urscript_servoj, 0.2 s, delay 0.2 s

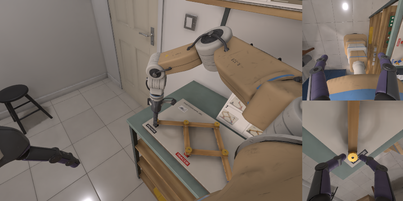R joints 93 39 -124 74 -59 10 -7, 438 -388 66, 0 0 -100, -70 72 0, 33, tips 0 -25 146, 0 25 147. L joints 127 2 -89 104 -81 36 -74, 284 48 350, -1 0 -100, 0 -100 0, 126, tips 0 75 146, 0 -74 147. Torso joints 582. Base. Head -40 42. Camera 82 -56 638, 57 -48 -67, -64 -77 0
servoj([1.6180, 0.6762, -2.1632, 1.2914, -1.0262, 0.1801, -0.1135]) # right
rq_move(188) # right
set_thumb([0.000, -0.025, 0.146]) # right
set_index([0.000, 0.025, 0.147]) # right
servoj([2.2237, 0.0279, -1.5592, 1.8202, -1.4186, 0.6355, -1.2938]) # left
rq_move(0) # left
set_thumb([0.000, 0.075, 0.146]) # left
set_index([0.000, -0.074, 0.147]) # left
set_torso([0.582])
set_base([0.000, 0.000, 0.0000])
set_head([-0.6995, 0.7348])

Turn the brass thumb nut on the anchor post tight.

servoj([1.6488, 0.6637, -2.2276, 1.3089, -0.9842, 0.2030, -1.0394]) # right
rq_move(189) # right
set_index([0.000, 0.024, 0.147]) # right
set_head([-0.6982, 0.7349])
